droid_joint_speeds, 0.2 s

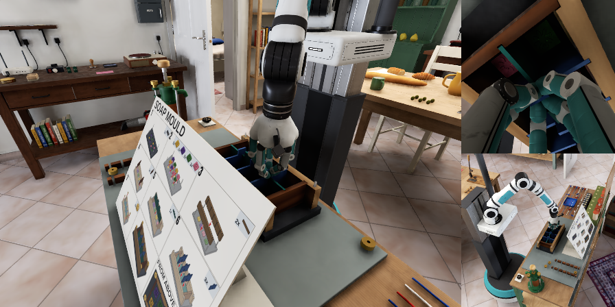R joints -39 48 102 -3 31 131, 468 318 110, -1 -4 -100, 0 -100 4, 4, tips 0 -6 145, 11 -6 145, 6 10 145, -7 10 145, -11 -7 145. Torso joints 782. Base. Camera 782 674 441, -43 -74 -52, -86 50 0

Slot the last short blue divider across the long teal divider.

[0.00, 0.00, 0.00, 0.00, 0.00, 0.00, 0.97, 0.000, 0.000, 0.000, 0.011, 0.000, 0.001, 0.005, 0.011, -0.001, -0.003, 0.011, -0.001, -0.011, 0.000, 0.001, 0.000, 0.000, 0.000, 0.00]
